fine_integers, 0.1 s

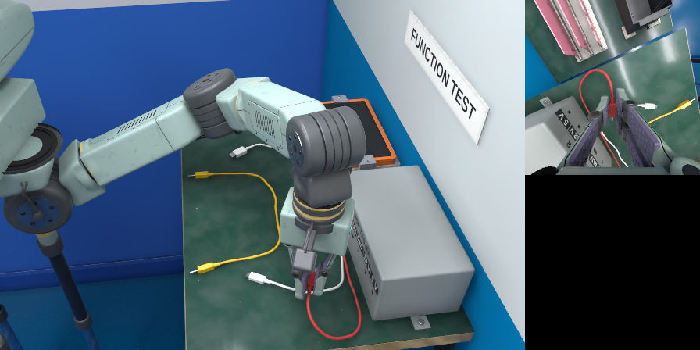R 715 -182 84, 0 0 -100, -98 18 0, 10. Base. Camera 698 -650 685, -8 75 -66, 99 10 0
71489,-18249,8398,20071,-24127,-49,972,0,0,0

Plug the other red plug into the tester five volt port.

72791,-18076,8426,14149,-28077,-13,0,12,2,-1
